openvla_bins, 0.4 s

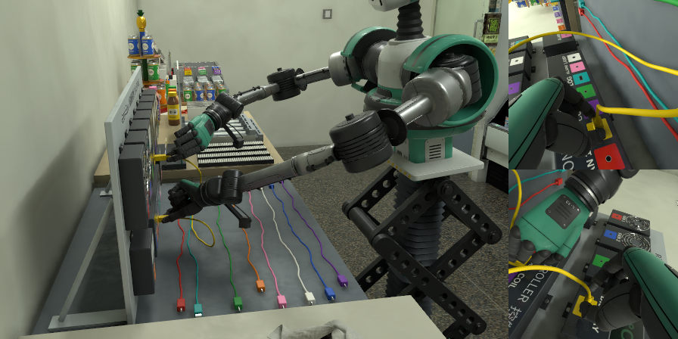R -207 -33 1210, -87 49 -5, 23 31 -92, 6, tips 16 31 124, 16 62 126, 6 44 74, -10 40 66, -21 39 59. L -218 119 1212, -85 52 9, 11 33 -94, 1, tips 16 -37 124, 15 -61 125, 7 -45 63, -10 -43 56, -22 -42 51. Base. Camera 1336, -1 -95 -32

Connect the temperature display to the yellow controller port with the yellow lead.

127 129 127 128 128 128 0 128 132 128 129 122 128 128 128 128 128 128 128 128 128 128 128 128 128 128 128 128 0 127 128 127 128 128 128 128 128 128 128 128 128 128 128 128 128 128 128
